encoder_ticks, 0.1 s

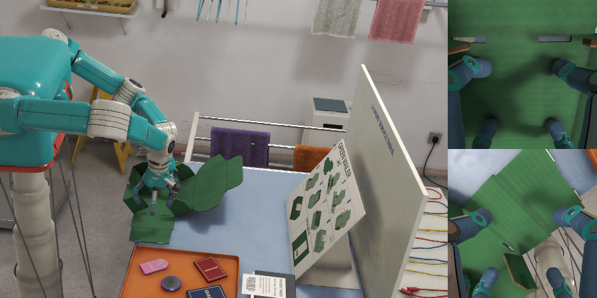R joints 96 48 -112 102 103 -55 -115, 425 -192 95, -7 1 -100, -100 2 7, 78, tips 0 -45 123, 45 0 123, 0 46 123, -45 0 123. L joints 59 12 -63 73 57 -89 -73, 445 17 15, 0 0 -100, 76 65 0, 79, tips 0 46 123, 46 0 123, 0 -46 123, -47 0 123. Torso joints 560. Base. Camera 481 -1591 1087, 9 87 -49, 99 -5 9
3136,2590,770,3206,3217,1423,740,78,0,-45,123,45,0,123,0,46,123,-45,0,123,2717,2181,1327,2875,2697,1034,1212,79,0,46,123,46,0,123,0,-46,123,-47,0,123,560,0,0,2048

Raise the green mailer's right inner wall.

3180,2624,693,3365,2951,1527,950,78,0,-45,124,46,0,123,0,46,123,-45,0,123,2709,2172,1315,2856,2686,1052,1209,79,0,45,123,35,0,123,0,-47,123,-53,0,125,558,0,0,2048
